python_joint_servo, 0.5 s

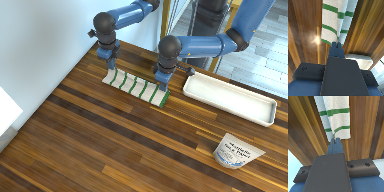R joints -6 -2 114 0 -112 -94, 413 -184 77, 0 0 -100, 99 17 0, 2. L joints -28 -3 115 0 -112 -53, 370 63 76, 0 0 -100, -99 -17 0, 2. Torso joints 831. Base. Camera 835 305 797, -44 -33 -84, -60 80 1
right.servo_j([-0.098, -0.032, 1.986, -0.003, -1.950, -1.647])
right.gripper.move(0.002)
left.servo_j([-0.484, -0.052, 2.004, 0.001, -1.948, -0.920])
left.gripper.move(0.002)
torso.move(0.831)
base.move(0.000, 0.000, 0.000)

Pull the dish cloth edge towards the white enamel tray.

right.servo_j([-0.078, -0.244, 2.113, -0.004, -1.868, -1.666])
right.gripper.move(0.000)
left.servo_j([-0.639, -0.211, 2.085, 0.004, -1.872, -0.764])
left.gripper.move(0.000)
